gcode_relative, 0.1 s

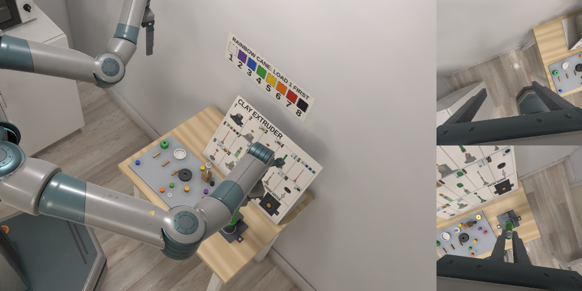R 691 -429 220, -1 0 -100, -32 -95 0, 17. L 675 308 310, 0 0 -100, 0 -100 0, 128. Base. Camera 146 -857 1434, 39 44 -81, 85 -51 13

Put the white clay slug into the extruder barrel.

T1 G91 G1 X-1.8 Y1.1 Z-0.3 A0.0 B0.0 C0.0 S14.5
